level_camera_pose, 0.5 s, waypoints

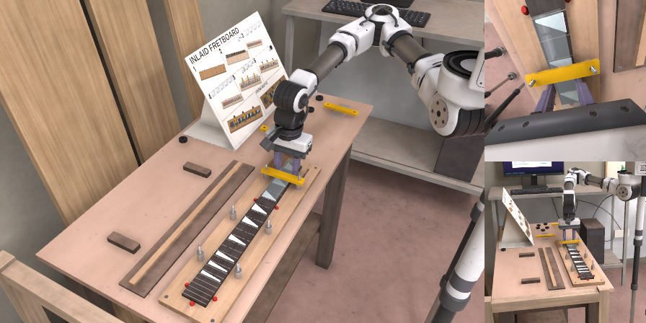R 104 714 864, 0 100 0, -87 0 49, 37. Base. Camera 753, -1 62 79, 100 2 0
R526678466500600500413500549037 B500500500

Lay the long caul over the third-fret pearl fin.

R526678466500600500413500549053
